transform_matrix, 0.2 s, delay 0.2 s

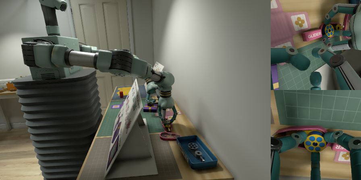R 615 -126 26, 1 -2 -100, 43 90 -1, 36, tips 0 -26 147, 21 12 145, -24 13 146. L 594 -22 88, 23 -60 -77, 27 -72 64, 9, tips 0 0 147, 16 -10 108, -16 -10 108. Base. Camera 458 -858 443, -1 96 -29, 100 -1 -7
right matrix: -0.902 0.432 0.013 0.615 0.432 0.902 -0.021 -0.126 -0.021 -0.013 -1.000 0.026; gripper: 0.036; thumb: 0.000 -0.026 0.147; index: 0.021 0.012 0.145; middle: -0.024 0.013 0.146
left matrix: 0.934 0.272 0.234 0.594 0.358 -0.718 -0.597 -0.022 0.005 0.641 -0.768 0.088; gripper: 0.009; thumb: 0.000 0.000 0.147; index: 0.016 -0.010 0.108; middle: -0.016 -0.010 0.108
base: 0.000 0.000 0.000

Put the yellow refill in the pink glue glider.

right matrix: -0.923 0.384 0.009 0.613 0.384 0.923 -0.021 -0.139 -0.016 -0.016 -1.000 0.049; gripper: 0.085; thumb: 0.000 -0.052 0.147; index: 0.047 0.027 0.146; middle: -0.047 0.028 0.146
left matrix: 0.933 0.273 0.233 0.595 0.359 -0.718 -0.597 -0.022 0.005 0.641 -0.768 0.087
